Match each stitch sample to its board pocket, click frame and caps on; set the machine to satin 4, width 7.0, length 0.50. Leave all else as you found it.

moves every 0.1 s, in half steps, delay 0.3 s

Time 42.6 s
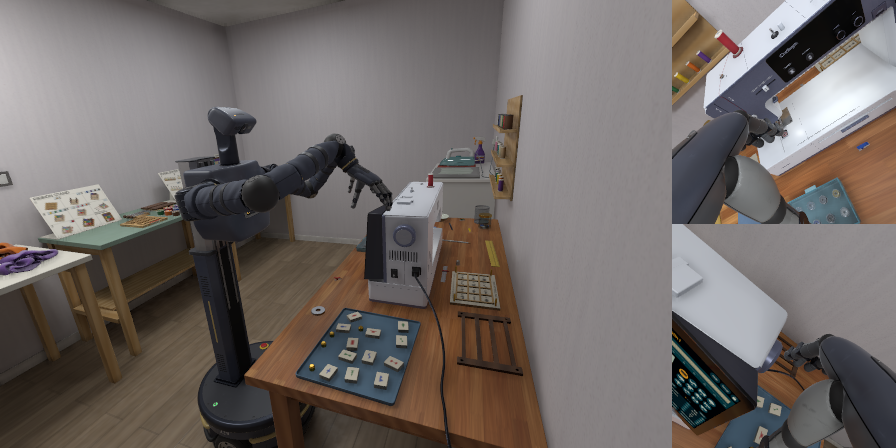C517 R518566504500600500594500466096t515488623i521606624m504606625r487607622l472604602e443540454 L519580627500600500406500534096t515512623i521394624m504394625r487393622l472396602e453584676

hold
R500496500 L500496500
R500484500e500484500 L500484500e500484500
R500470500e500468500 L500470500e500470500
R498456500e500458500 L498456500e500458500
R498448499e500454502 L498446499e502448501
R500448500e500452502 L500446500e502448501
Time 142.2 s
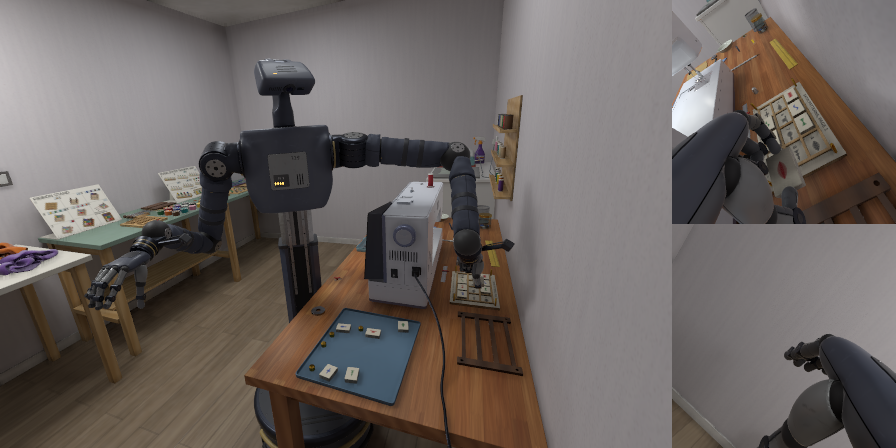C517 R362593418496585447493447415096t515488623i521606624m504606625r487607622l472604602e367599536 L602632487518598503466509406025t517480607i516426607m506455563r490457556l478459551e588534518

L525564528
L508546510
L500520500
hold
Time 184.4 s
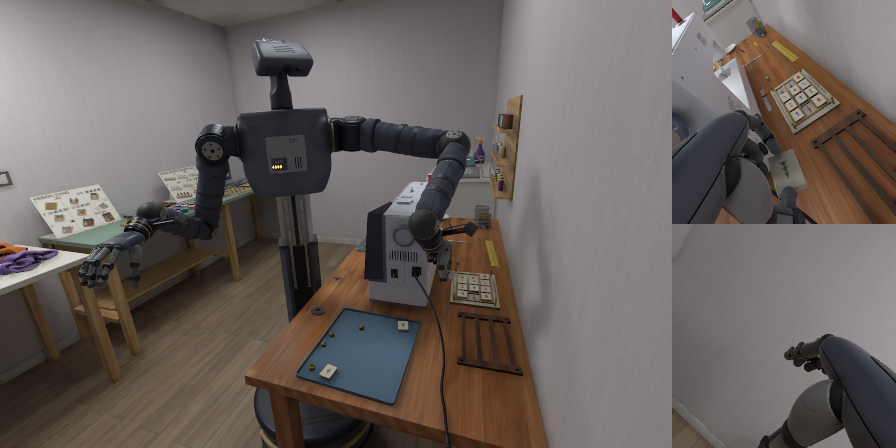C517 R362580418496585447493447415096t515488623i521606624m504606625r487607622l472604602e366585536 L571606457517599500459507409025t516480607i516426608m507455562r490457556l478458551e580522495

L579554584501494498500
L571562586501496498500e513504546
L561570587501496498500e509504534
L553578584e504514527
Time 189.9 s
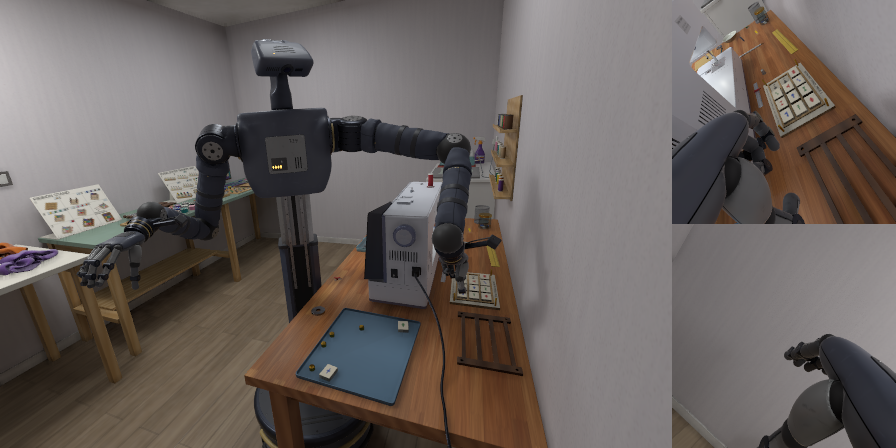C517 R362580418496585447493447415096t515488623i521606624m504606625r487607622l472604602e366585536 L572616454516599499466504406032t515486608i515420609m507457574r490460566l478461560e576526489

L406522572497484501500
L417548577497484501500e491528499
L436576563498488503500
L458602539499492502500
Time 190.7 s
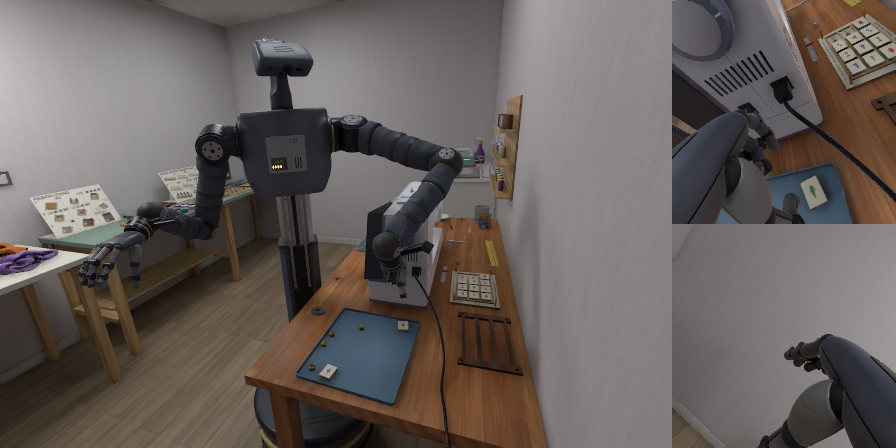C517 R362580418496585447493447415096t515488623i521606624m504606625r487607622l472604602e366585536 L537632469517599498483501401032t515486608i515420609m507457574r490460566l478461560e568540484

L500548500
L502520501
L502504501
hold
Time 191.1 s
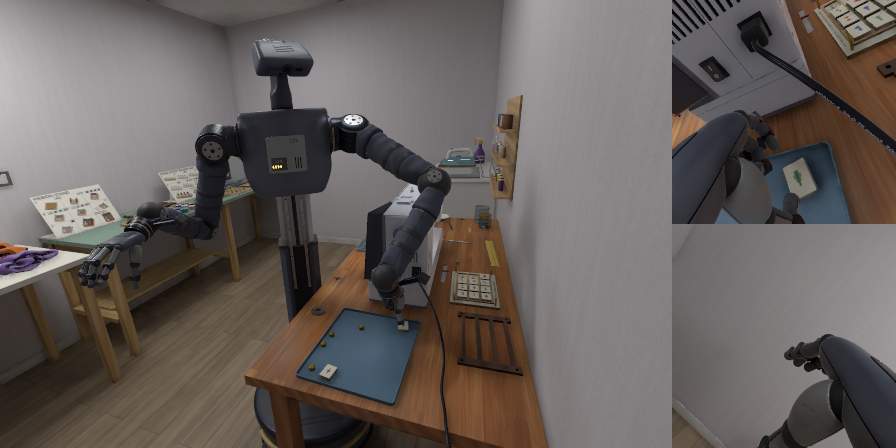C517 R362580418496585447493447415096t515488623i521606624m504606625r487607622l472604602e366585536 L536651470516599498483501401032t515486608i515420609m507457574r490460566l478461560e561550483

hold
L503512499
L503524499501500503500
L502526501
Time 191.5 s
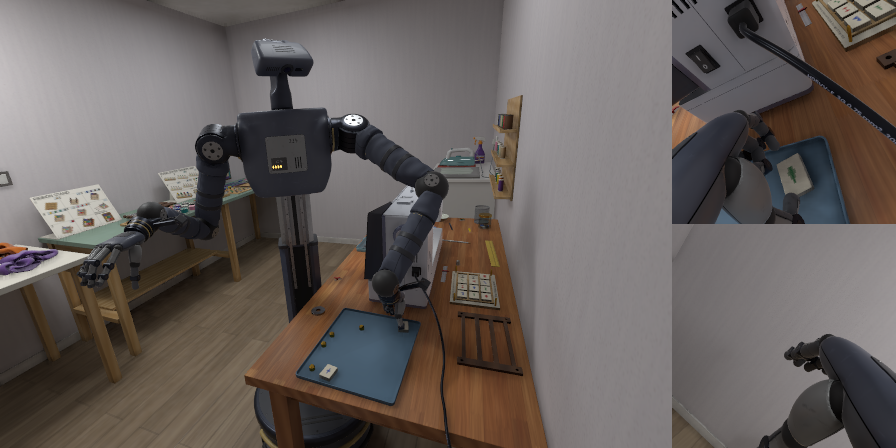C517 R362580418496585447493447415096t515488623i521606624m504606625r487607622l472604602e366585536 L536653470516599498483500401032t515486608i515420609m507457574r490460566l478461560e561550483

L501520498
L500514500
L500508500
hold
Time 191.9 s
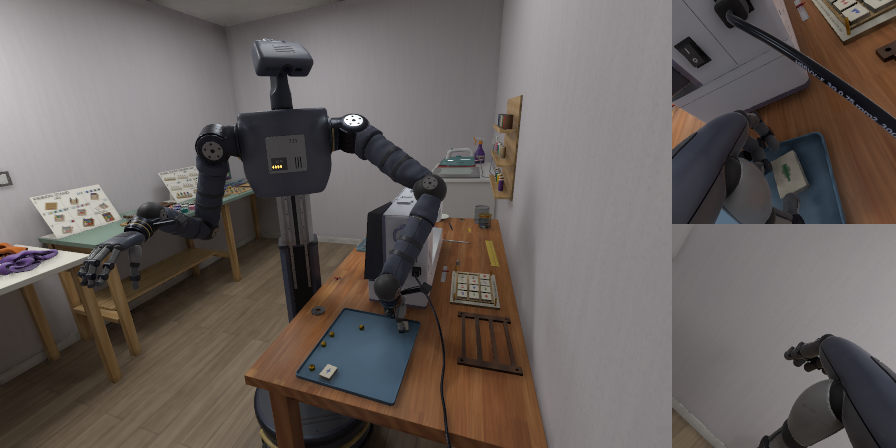C517 R362580418496585447493447415096t515488623i521606624m504606625r487607622l472604602e366585536 L537657470515599498483500401032t515486608i515420609m507457574r490460566l478461560e559553483

hold
L500500500
hold
Lt501496498i501504498
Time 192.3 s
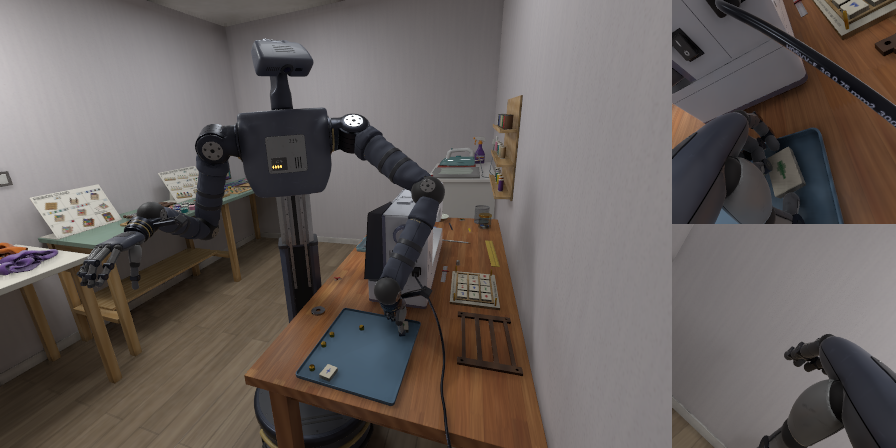C517 R362580418496585447493447415096t515488623i521606624m504606625r487607622l472604602e366585536 L537659470515599498483500401032t515486608i515420609m507457574r490460566l478461560e558554483

Lt501495498i501505498
hold
Lt501495500i501505500
Lt500498500i500502500r500500499l501500499
Lt500495499i500505499m500500497r500500497l501499497
L500496500t500493498i501507497
L500482500m500500497r500500497l501500497
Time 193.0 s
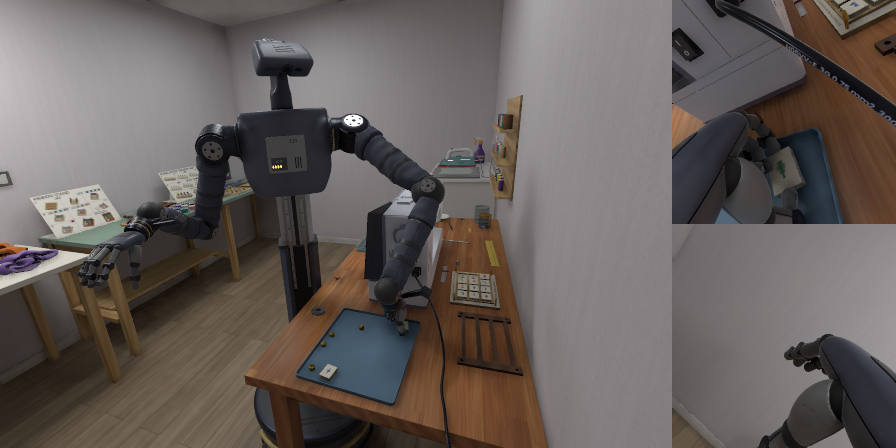C517 R362580418496585447493447415096t515488623i521606624m504606625r487607622l472604602e366585536 L537659470515599498483500401025t517481607i517425608m507457574r490460566l478461560e558554483

L492466497500496500500t501492498i501508498m500500497r500500497l501500498
L464470489500478500500m500500497l501500498
L431484482500460500500m500500497r500500497l500500498
L406494473500448500500m500500497l500500498
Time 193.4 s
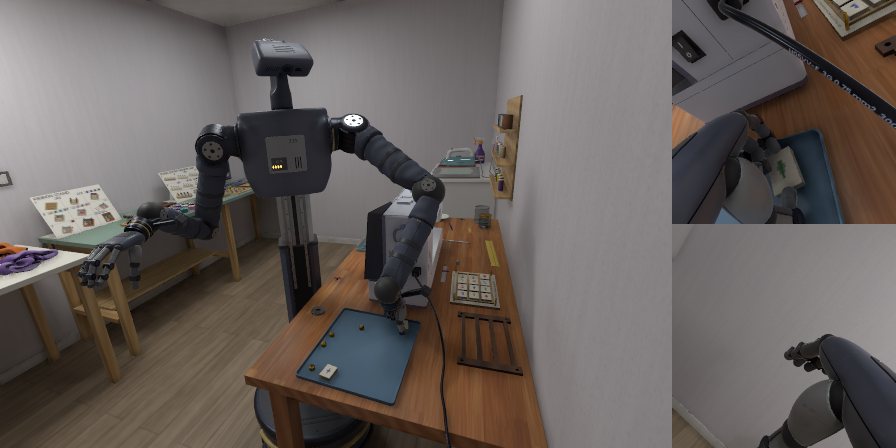C517 R362580418496585447493447415096t515488623i521606624m504606625r487607622l472604602e366585536 L537657470515599498483500401024t516480606i517426607m507457571r490460563l479461557e559553483

L395498468500440500500m500500497r500499497l500500498
L390500467500438500500
L392500468500438500500t500492498m500500497r500499498l500499498
L394500469500436500500
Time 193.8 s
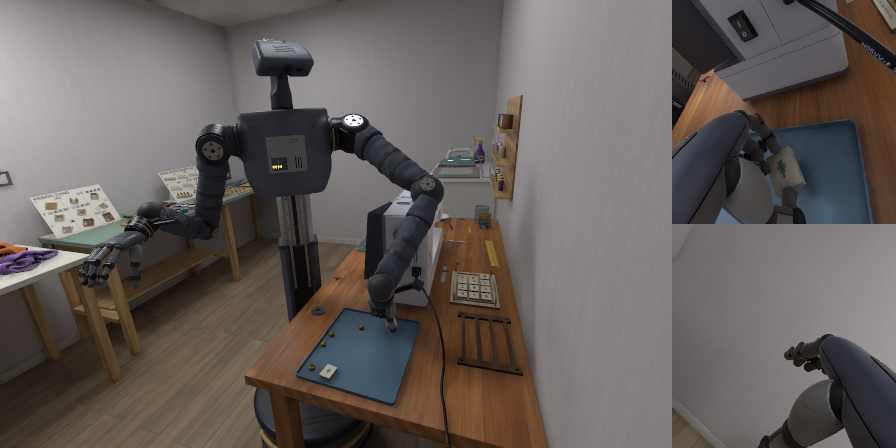C517 R362580418496585447493447415096t515488623i521606624m504606625r487607622l472604602e366585536 L521653465515599502514500401024t517480607i516426607m507457567r490460560l479461554e553555480

L395500471500438500500
L406506473499446502500m500498499r500499499l500499499
L424514477499456502500
L457526486497474501500
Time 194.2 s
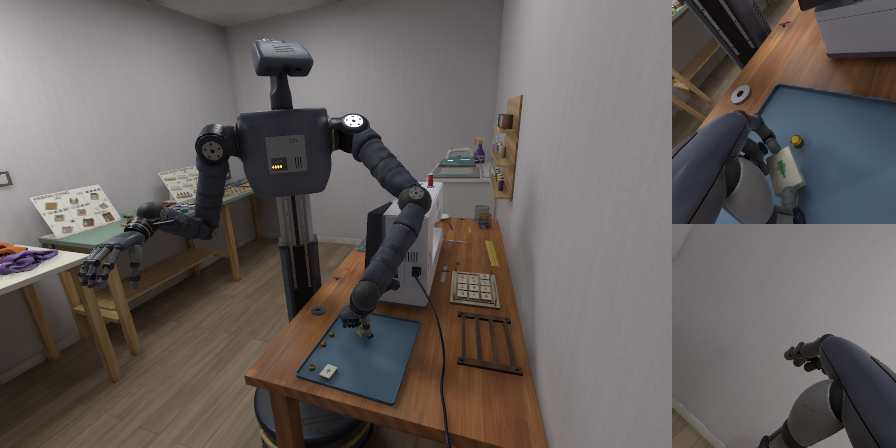C517 R362580418496585447493447415096t515488623i521606624m504606625r487607622l472604602e366585536 L498653459513599509557500418024t516480607i516426607m507457564r490459557l478460552e544560477

L483534496497490501500r500499499l500499500
L500524500
hold
hold
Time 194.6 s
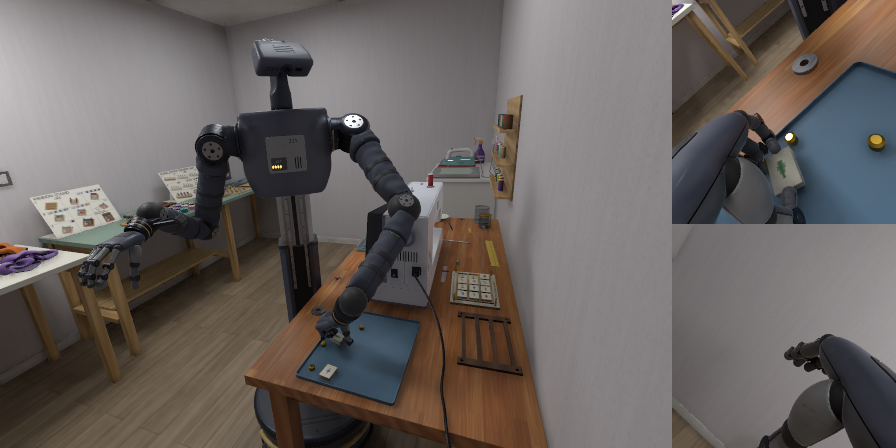C517 R362580418496585447493447415096t515488623i521606624m504606625r487607622l472604602e366585536 L485657455510599512577500436025t516480607i516426607m507455563r490458557l478459551e538565478

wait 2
Lt500496499i500504499
Lt500501500i500501500
Lt499501500i500499500
Lt499503501i500497500
Lt499504502i499496500
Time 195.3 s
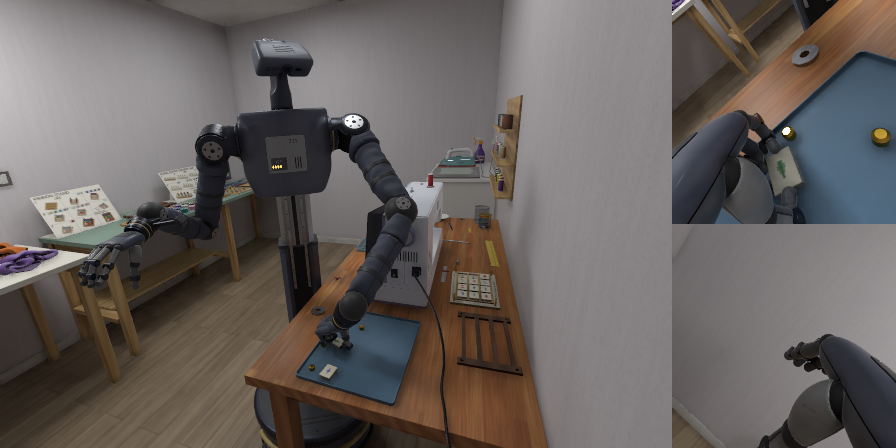C517 R362580418496585447493447415096t515488623i521606624m504606625r487607622l472604602e366585536 L485659455510599511577500436026t516481607i516425607m507455563r490458556l478458551e537565478

hold
Li499498502m500501503r500501502l500501502
Lm500501506r500501504
L500488500l501502505
L500468500m500500506r500501506l501501503
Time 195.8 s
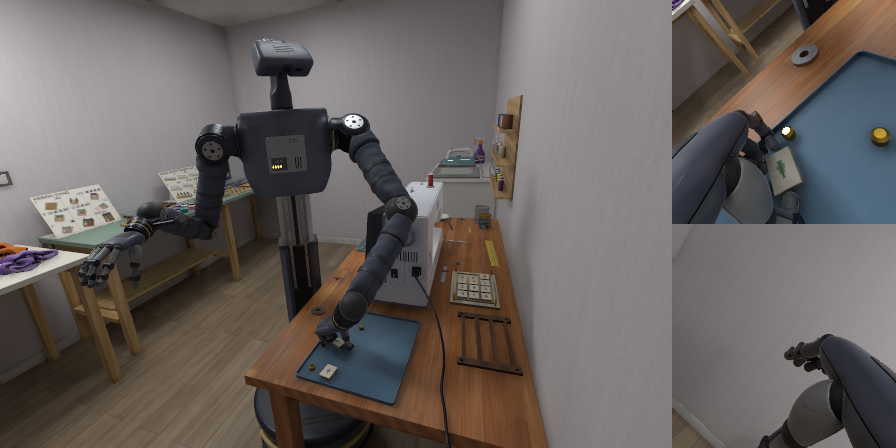C517 R362580418496585447493447415096t515488623i521606624m504606625r487607622l472604602e366585536 L485659455510599511577500436032t515485609i516422608m507455563r490458556l478458551e537565478

L500460500500512500500m500500505l501502504
L499468502499532502500m500500505r500501505
L499482502499550502500r500500502l500501503
L499494502499560502500r500500502
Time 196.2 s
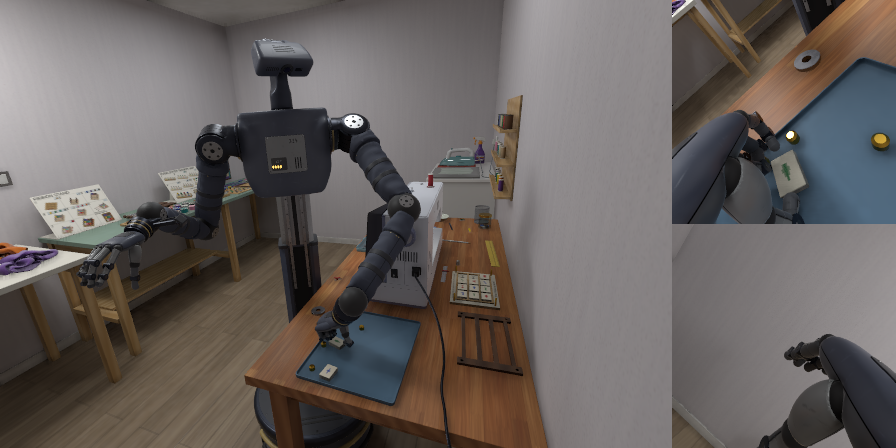C517 R362580418496585447493447415096t515488623i521606624m504606625r487607622l472604602e366585536 L485654455510599511575500434032t515485609i515421609m507456571r490460563l479460556e540562477

L497498501501564503500
L499500502501564503500
L502500501499564502500
L502500501499564502500
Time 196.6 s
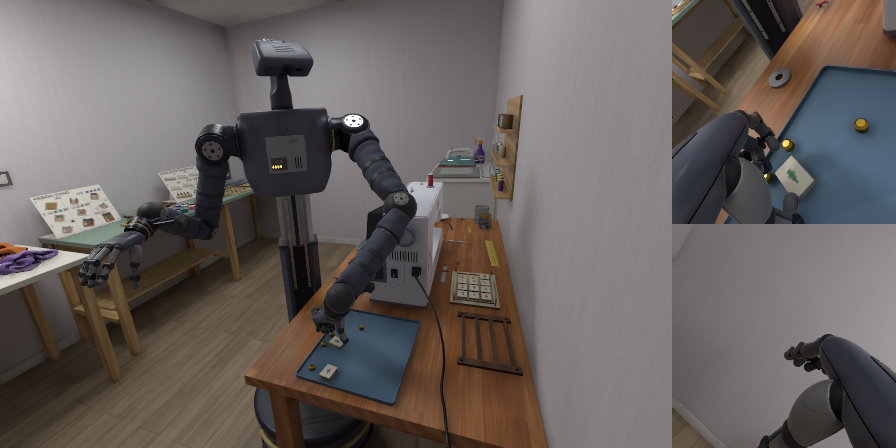C517 R362580418496585447493447415096t515488623i521606624m504606625r487607622l472604602e366585536 L485652455511599506547500412032t515485609i515421609m507456574r490460566l478461559e536561473

L500500500501564503500
L500500500501566503500
L501500503501566503500
L501498503501564503500e475484484
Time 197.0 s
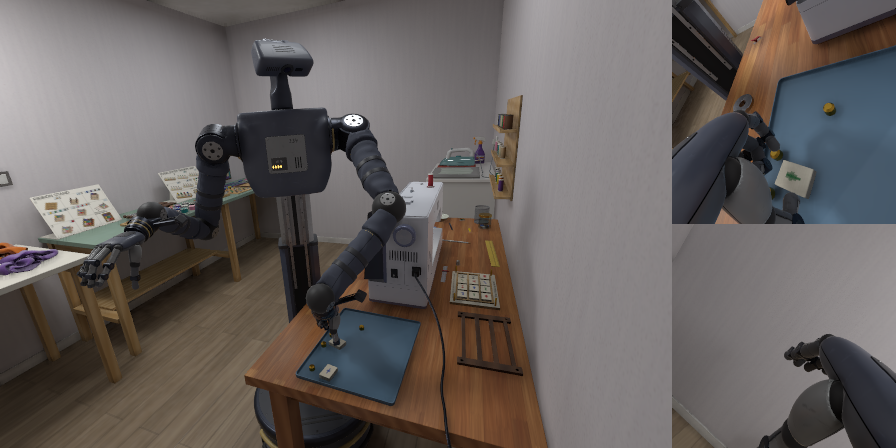C517 R362580418496585447493447415096t515488623i521606624m504606625r487607622l472604602e366585536 L485652455511599500501500400032t515485609i515421609m507456574r490460566l478461559e527560469

L502500501501564503500
L500500500501564503500
L502500501502564501500
L502498501502564501500
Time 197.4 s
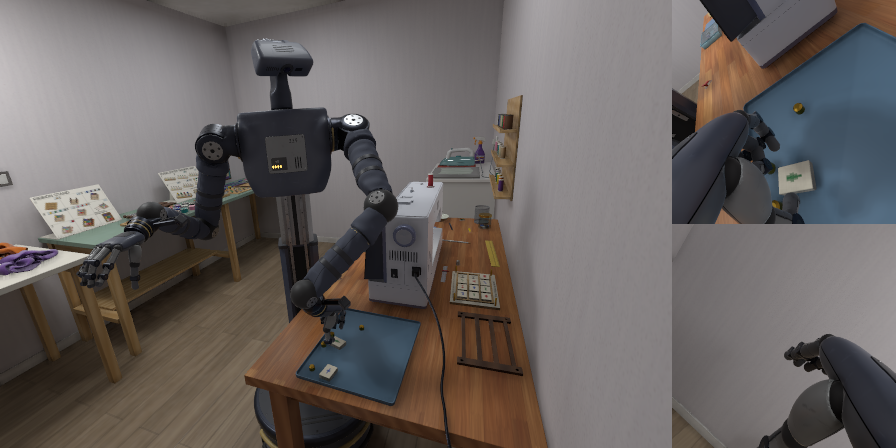C517 R362580418496585447493447415096t515488623i521606624m504606625r487607622l472604602e366585536 L485651455507600496454500411032t515485609i515421609m507456574r490460566l478461559e521557466

L502500501503564502500e498502499
L500500500503564502500e502506504
L502500501503564499500e507510507
L503498499503564499500e513510509
